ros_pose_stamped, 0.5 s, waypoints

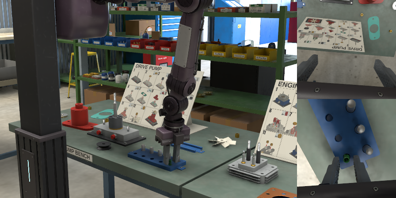R 144 -399 34, 4 13 -99, 95 -31 0, 26. L 504 90 550, 0 0 -100, 0 100 0, 110. Base. Camera -908 -1270 574, 71 66 -23, 68 -74 -1
right_pose: {position: {x: 0.1436, y: -0.3992, z: 0.0340}, orientation: {x: -0.808, y: -0.585, z: -0.054, w: 0.041}}
right_gripper: {position: 0.0264}
left_pose: {position: {x: 0.5040, y: 0.0896, z: 0.5501}, orientation: {x: 0.000, y: -1.000, z: -0.001, w: 0.000}}
left_gripper: {position: 0.1100}
base: {forward: 0.0000, left: 0.0000, turn_left: 0.000}

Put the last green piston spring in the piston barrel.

right_gripper: {position: 0.0004}
left_pose: {position: {x: 0.5042, y: 0.0900, z: 0.5503}, orientation: {x: 0.000, y: -1.000, z: 0.000, w: 0.000}}
base: {forward: 0.0008, left: 0.0000, turn_left: 0.000}
